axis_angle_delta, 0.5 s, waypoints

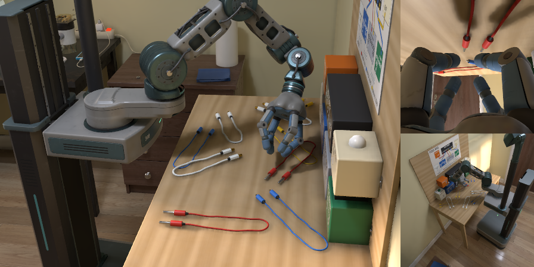R 540 14 854, -16 -69 -71, 58 -65 50, 38, tips 0 -28 157, 28 0 157, 0 29 157, -28 0 158. Base. Camera 676 -1212 1551, -24 85 -47, 97 25 -5

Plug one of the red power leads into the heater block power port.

position: -0.6 -1.8 -3.1; rotation: 0.93 -0.35 -0.11 2.2; gripper: 0.7; thumb: 0.0 1.1 -0.4; index: -1.5 0.0 -0.6; middle: 0.0 -1.5 -0.6; ring: 1.7 0.0 -0.7
base: 0.0 0.0 0.0
